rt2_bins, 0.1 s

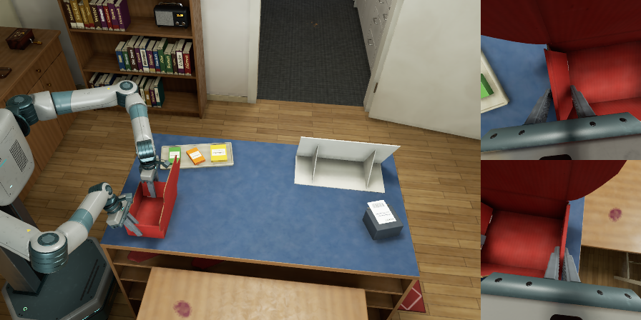R 602 -67 32, 42 0 -91, 0 -100 0, 8. L 607 161 31, 0 0 -100, 0 -100 0, 49. Base. Camera 1117 -955 1429, -7 69 -72, 99 11 1

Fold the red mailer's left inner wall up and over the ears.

0 128 128 128 128 128 128 242 128 127 129 128 128 128 128 128 128 128
